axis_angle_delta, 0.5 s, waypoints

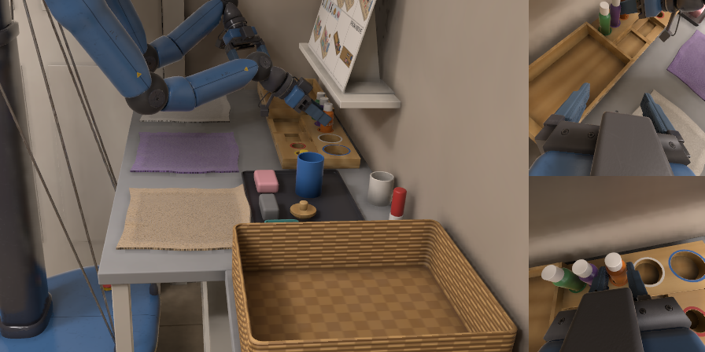R 688 71 66, 80 0 -60, 1 -100 0, 35. L 521 323 126, 36 -56 -74, -84 -54 0, 94. Base. Camera 361 -1495 624, 10 90 -42, 99 -9 4

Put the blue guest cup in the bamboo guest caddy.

right position: -5.1 -0.9 2.0; rotation: 0.06 -0.93 0.37 0.1; gripper: 4.3
left position: 0.0 0.0 0.0
base: 0.0 0.0 0.0
